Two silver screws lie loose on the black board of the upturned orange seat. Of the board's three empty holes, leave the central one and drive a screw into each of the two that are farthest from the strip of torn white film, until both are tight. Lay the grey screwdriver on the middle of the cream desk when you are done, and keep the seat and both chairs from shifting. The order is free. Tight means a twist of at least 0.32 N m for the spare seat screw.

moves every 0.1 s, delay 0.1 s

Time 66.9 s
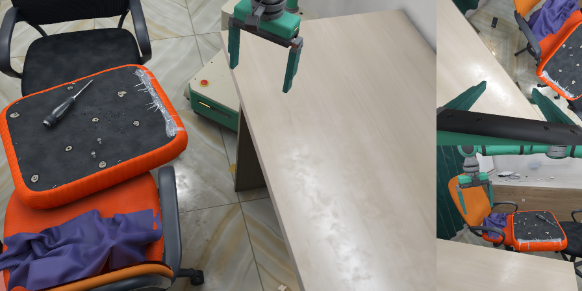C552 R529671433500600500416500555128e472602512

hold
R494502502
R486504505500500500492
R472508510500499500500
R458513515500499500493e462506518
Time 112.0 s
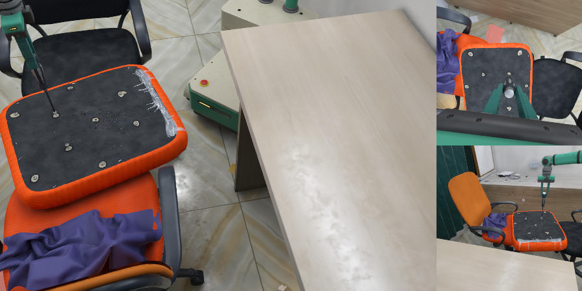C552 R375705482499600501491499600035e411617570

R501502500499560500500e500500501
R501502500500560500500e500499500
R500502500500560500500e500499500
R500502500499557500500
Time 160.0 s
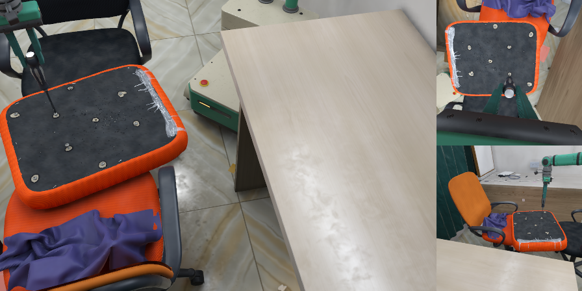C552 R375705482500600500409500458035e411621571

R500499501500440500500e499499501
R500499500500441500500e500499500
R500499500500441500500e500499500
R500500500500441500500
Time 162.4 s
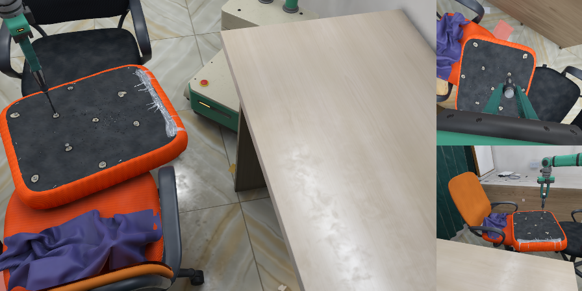C552 R375707482500600500467500594035e411622571

R500502500500558500500e500502501
R500502500500559500500e500502500
R501502500500560500500e500501501
R501502500500560500500e500501501
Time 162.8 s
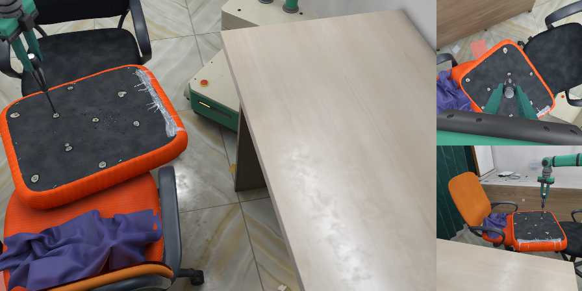C552 R375707482500600500551500586035e411622571

R501502500500558500500e500502501
R500502500499540500500e500502501
R500502500499517500500
hold
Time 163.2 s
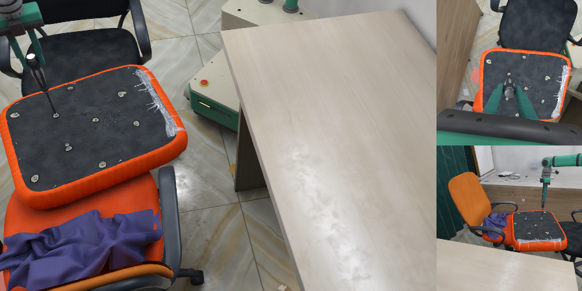C552 R375707482500600500594500535035e411622571

hold
R501498500500475500500
R501495500500450500500e499497501
R500495500500442500500e499495500
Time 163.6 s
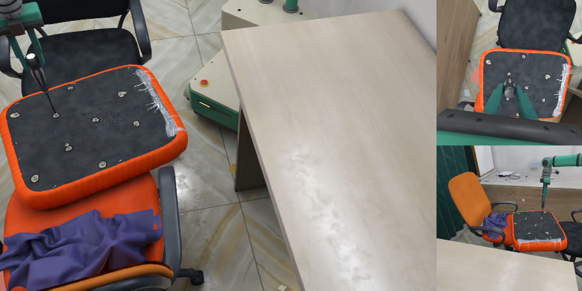C552 R375706482500600500582500557035e411622571

R499498500500442500500e500497499
R500500500500442500500e500500499
R500499500500443500500e500500499
R500499500501443500500e500499499
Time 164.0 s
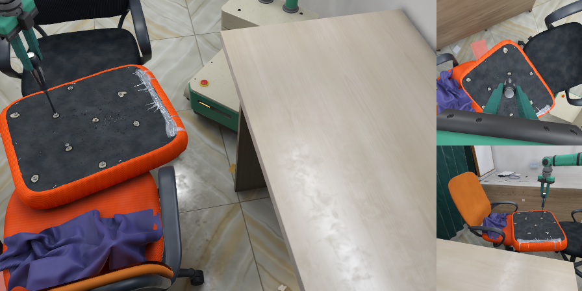C552 R375705482500600500520500598035e410621571

R500499500501441500500e500499499
R500500500500441500500e500499500
R500500500500441500500e500499501
R500499500500441500500e500499500
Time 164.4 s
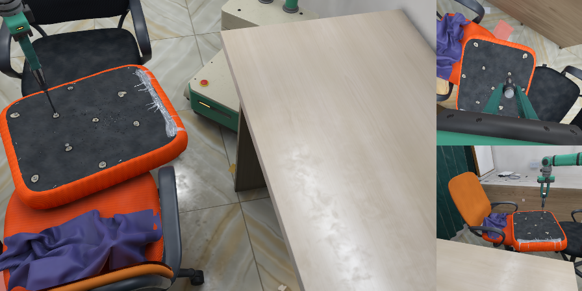C552 R375706482500600500430500571035e411621571

R500499500500441500500e500499500
R499499500500441500500
R500499500500440501500e500500500
R500500500500440501500e500499501
